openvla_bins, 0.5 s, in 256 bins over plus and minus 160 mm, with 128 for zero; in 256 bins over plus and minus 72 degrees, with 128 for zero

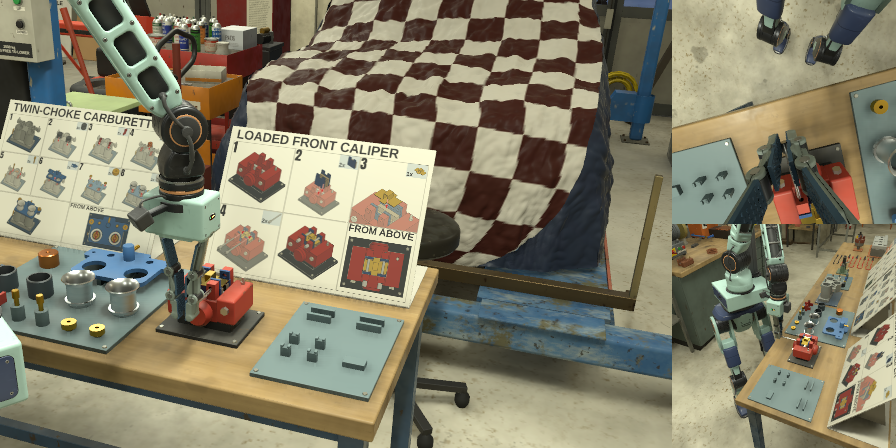R -230 124 1102, -5 93 36, -95 -15 26, 9. Base. Camera 627, 4 -93 -37

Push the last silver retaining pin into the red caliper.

134 121 146 128 128 128 0 128 128 128
